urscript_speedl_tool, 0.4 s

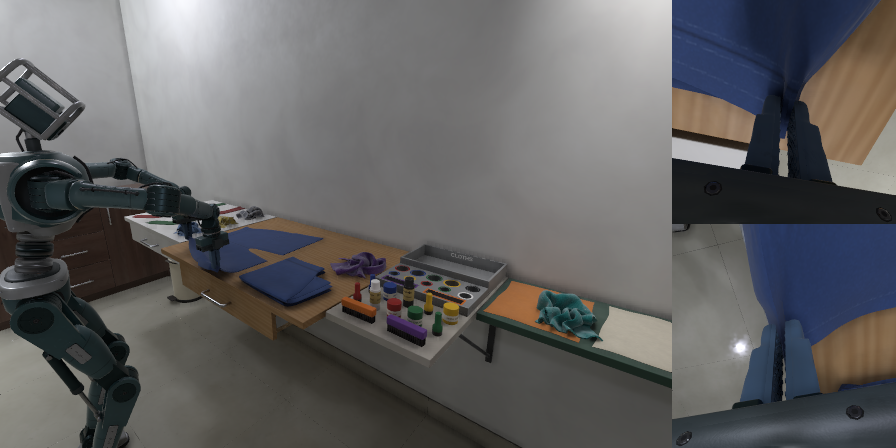R -466 527 1242, 1 100 1, 65 -1 76, 5. L -721 531 1614, -1 100 1, -65 0 -76, 8. Base. Camera 1403, 0 29 96, 100 1 0

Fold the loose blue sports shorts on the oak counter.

speedl(in_tool([0.000, -0.089, -0.009, 0.00, 0.00, 0.00]), a=5) # right
rq_move(255) # right
speedl(in_tool([0.002, 0.093, -0.008, 0.00, 0.01, 0.00]), a=5) # left
rq_move(245) # left
set_base([0.000, 0.000, 0.000])
